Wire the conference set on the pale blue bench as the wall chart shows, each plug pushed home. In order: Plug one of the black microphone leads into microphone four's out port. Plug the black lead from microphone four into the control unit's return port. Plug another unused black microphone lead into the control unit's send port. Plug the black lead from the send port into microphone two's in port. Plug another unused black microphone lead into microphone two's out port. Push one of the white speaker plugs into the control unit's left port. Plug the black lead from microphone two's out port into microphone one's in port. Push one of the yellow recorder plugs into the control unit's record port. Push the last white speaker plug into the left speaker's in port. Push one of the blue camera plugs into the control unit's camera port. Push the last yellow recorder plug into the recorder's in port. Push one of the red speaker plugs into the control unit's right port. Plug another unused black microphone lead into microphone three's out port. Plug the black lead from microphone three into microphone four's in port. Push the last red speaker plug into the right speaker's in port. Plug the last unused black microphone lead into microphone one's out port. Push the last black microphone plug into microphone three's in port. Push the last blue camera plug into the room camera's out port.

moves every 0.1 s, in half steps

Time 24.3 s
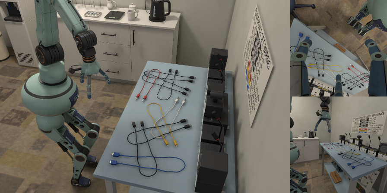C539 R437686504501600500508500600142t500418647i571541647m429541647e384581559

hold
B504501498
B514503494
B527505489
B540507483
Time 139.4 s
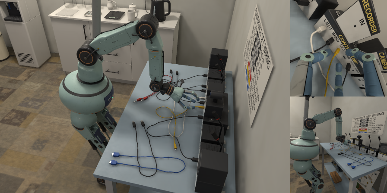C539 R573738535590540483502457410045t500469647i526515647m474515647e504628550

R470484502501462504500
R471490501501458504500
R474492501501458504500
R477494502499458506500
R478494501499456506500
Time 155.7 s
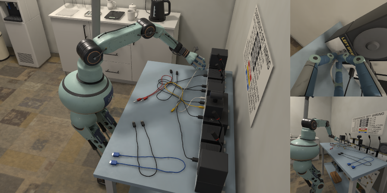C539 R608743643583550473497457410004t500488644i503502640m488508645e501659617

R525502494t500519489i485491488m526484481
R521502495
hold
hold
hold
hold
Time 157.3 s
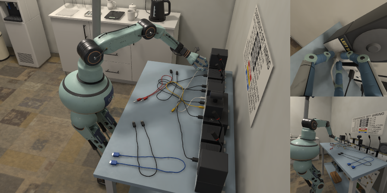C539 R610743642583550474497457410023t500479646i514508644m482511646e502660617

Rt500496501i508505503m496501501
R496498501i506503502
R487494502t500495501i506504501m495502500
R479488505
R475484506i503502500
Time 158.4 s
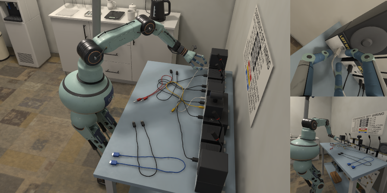C539 R604740643583550473497457410040t500472647i524514647m476514647e500653618

R460486462501510502500
R451488442498516501500
R443488420498524501500
R437490405501530502500
R434492397501534502500
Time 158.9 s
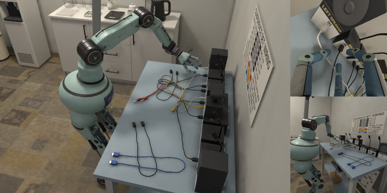C539 R590737625577551461483457411046t500469647i527516647m473516647e498639613

R435494396498538501500
R438496397498542501500
R440496395500544503500
R442496394500546503500
R440496393501550502500
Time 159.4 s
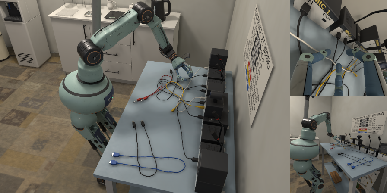C539 R572736596557552436452457423046t500469647i527516647m473516647e497631606

R442496394501550502500
R442498392500552503500
R442500392500554503500
R443498393500556500500
R445498392500556500500
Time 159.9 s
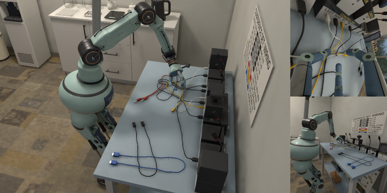C539 R555735567521553418423458452046t500469647i527516647m473516647e501628596

R444500390501556502500
R444500390501556502500
R445500389501556502500
R446500391501556502500
R445500392500556500500
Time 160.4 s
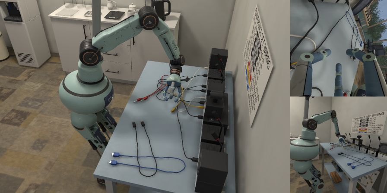C539 R538735537478555419409458497046t500469647i527516647m473516647e505628577

R445500392500556500500
R445500389502556499500
R445500392502552499500
R445500392500550500500
R444500390500550500500
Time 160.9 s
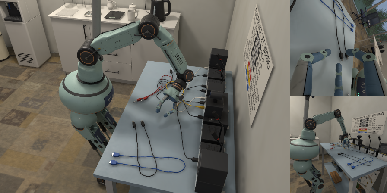C539 R522735508442556441419458541046t500469647i527516647m473516647e506631553

R442502389500550500500
R442502389500548500500
R442502392500546500500
R442502392500544500500
R442504392499542498500
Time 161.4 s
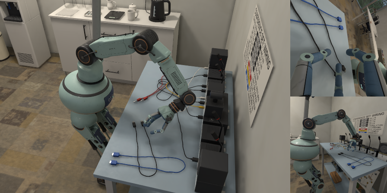C539 R505736478422556474445458572046t500469647i527516647m473516647e501639526

R441506390499538498500
R439506391500536500500
R438506392500534500500
R441508397497528500500
R449510411498522501500
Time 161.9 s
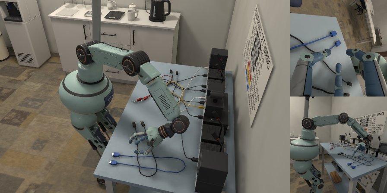C539 R488737449418557502473458587046t500469647i527516647m473516647e490656503

R457510430500516500500
R467512447500510500500
R474512464498506501500
R482510478
R490508485
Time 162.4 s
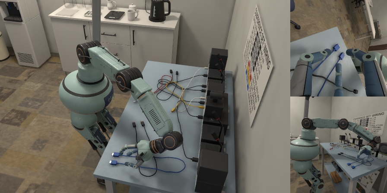C539 R480740436419557510482458589046t500469647i527516647m473516647e483670494

R494506492
hold
hold
R500500500
hold
hold
